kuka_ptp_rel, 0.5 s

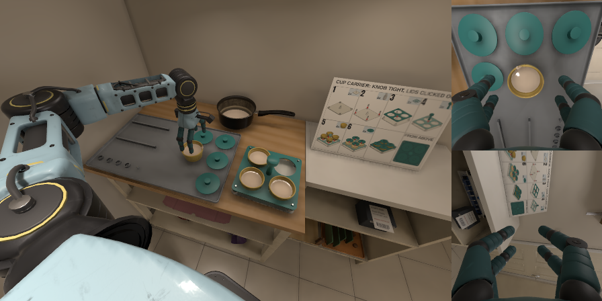R joints -34 29 32 135 49 -31 -6, 471 -374 630, 98 8 -20, 20 2 98, 36, tips 19 -26 131, 19 26 131, -19 26 131, -19 -26 131. L joints 83 75 -88 99 87 -85 37, 456 393 540, 0 0 -100, -98 -22 0, 98, tips 19 57 131, 19 -57 131, -19 -57 131, -19 57 131. Torso joints 712. Base. Head 32 49. Camera 119 42 1010, 56 34 -75, 52 -85 0

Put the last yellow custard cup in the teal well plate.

R: GRIP(35.5)
L: PTP_REL {A1 -0.85, A2 0.39, A3 -0.04, A4 -1.52, A5 0.07, A6 0.74, A7 -0.76}
L: GRIP(98.2)
